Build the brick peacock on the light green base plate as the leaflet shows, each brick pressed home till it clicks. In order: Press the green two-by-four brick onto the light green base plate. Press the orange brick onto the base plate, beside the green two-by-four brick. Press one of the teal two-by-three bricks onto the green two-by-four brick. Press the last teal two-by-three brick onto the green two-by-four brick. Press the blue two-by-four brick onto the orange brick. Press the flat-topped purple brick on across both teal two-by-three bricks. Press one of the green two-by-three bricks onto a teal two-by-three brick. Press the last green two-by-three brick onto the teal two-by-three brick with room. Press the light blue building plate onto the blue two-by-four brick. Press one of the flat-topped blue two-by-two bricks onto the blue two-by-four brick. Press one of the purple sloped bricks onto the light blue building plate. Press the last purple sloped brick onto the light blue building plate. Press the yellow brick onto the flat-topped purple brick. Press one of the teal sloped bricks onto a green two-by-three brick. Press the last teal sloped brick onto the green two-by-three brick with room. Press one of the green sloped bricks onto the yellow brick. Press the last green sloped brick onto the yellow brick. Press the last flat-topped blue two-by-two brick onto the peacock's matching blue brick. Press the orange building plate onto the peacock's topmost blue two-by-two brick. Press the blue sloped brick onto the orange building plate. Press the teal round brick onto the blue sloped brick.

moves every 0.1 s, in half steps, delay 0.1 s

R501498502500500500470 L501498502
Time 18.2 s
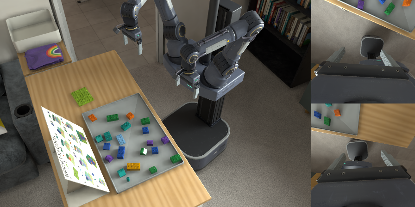C548 R465759582500600500432500573110e493699655 L535773517500600500432500573110e604698551

R496500516500498500500 L501484502
R490500538500496500500 L502460501
R482500568500494500500 L503446503
R476502588500492500500 L501446504
R472502602500490500500 L501462502
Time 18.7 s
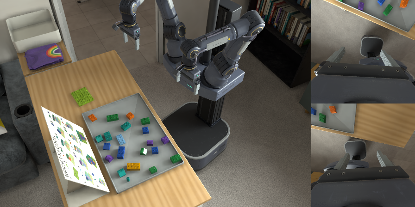C548 R461760595500600500429500570080e498698664 L535764517500600500432500573110e605698552

R472502602500490500500 L501484502
R472502602500490500500
R470502605500490500500 L502500501
R470502605501488502500
R471502607501488502500
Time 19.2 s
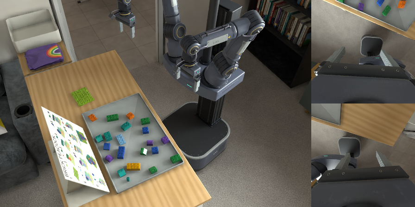C548 R453760622500600499422500563080e510699676 L535762517500600500432500573110e605698552

R472502604502490499500
R472502602502490499500
R471502600501490502500
R471502600501490502500
R477502586502490499500
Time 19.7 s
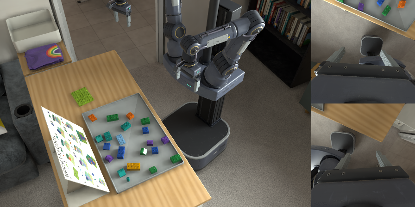C548 R444761652500600499416500554080e517699680 L535762518500600500432500573110e605698552

R483502563
R490500536501496502500
R496498516501498502500
R501498504
hold
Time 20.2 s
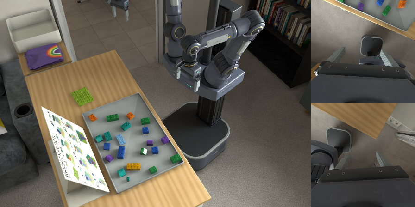C548 R441762659500600500415500552080e517699679 L535762518500600500432500573110e605698552

hold
hold
hold
R504498499
L504498501
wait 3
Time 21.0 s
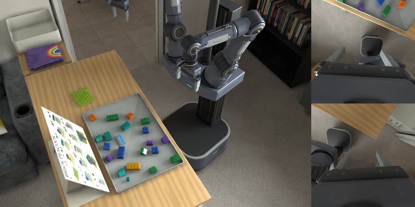C548 R442762658500600500415500552080e517699679 L535762518500600500432500573110e606698552

B500500501
B502500507
B506501517
B510502529
B514502540
B517503550
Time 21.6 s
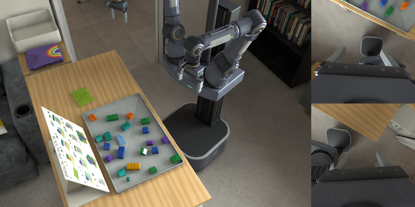C548 R438762648500600500412500547080e510699672 L540761513500600500427500569110e609698552

L500500500 B520504560
B522504567
B523504571
B525505577
B526506578
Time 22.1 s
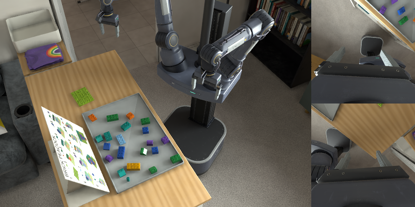C548 R429762606500600500403500524080e494699645 L561762500500600500413500550110e619698554

B526506578
B525505577
B524505575
B523505570
B520504561
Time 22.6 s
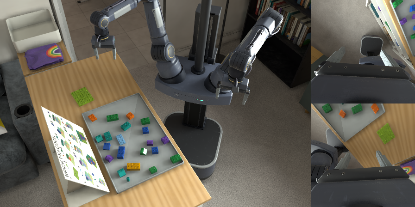C548 R433762555500600500400500496080e483699612 L589762491500600500403500523110e630698559

B517503552
B514502544
B511502533
B507501523
B504501511
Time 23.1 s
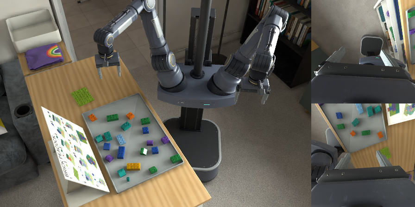C548 R442762527500600500402500479080e482699594 L607762490500600500400500506110e634698563

hold
hold
hold
hold
hold
